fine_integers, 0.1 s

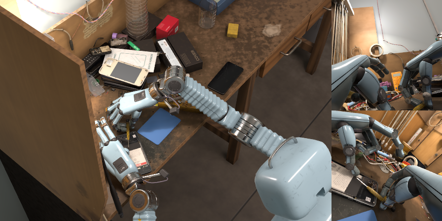R 810 -3 777, -4 3 -100, 68 73 0, 8, tips 16 76 127, 25 100 127, 7 100 128, -12 130 122, -27 133 106. L 790 79 822, 59 -55 -59, -73 -6 -68, 108, tips 15 -31 126, 25 -155 128, 6 -155 127, -9 -63 72, -21 -61 62. Camera 79 683 2145, 39 -47 -79, -77 -64 0
81024,-314,77744,-11393,-28764,-282,785,1569,7585,12716,2503,10024,12705,670,10014,12755,-1155,12996,12236,-2746,13257,10613,79004,7932,82176,-17364,20762,-13541,10800,1506,-3068,12645,2454,-15521,12776,617,-15525,12698,-931,-6281,7168,-2064,-6096,6235

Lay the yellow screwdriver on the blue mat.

81076,-311,77616,-11387,-28755,-284,561,1569,7685,12716,2501,10026,12700,668,10003,12762,-1150,13017,12235,-2733,13257,10616,79102,7909,81870,-17355,20741,-13514,10800,1413,-2859,12604,2451,-15519,12779,615,-15523,12694,-958,-6299,7118,-1993,-6105,6234
